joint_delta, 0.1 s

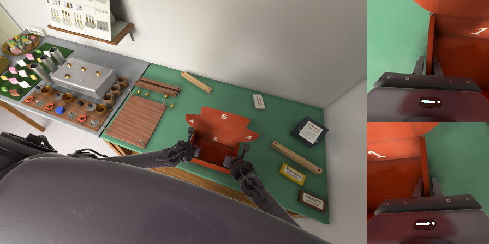R joints 5 25 -53 81 8 -46 50, 448 -118 25, 50 1 -87, 3 -100 0, 20. L joints 8 26 -60 81 10 -51 56, 439 109 24, 48 3 -87, 4 -100 -1, 20. Torso joints 945. Base. Camera 117 24 840, 47 18 -86, 36 -93 0

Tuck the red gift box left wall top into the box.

R489517514544491482502508 L493515513540492481499508 B500500500
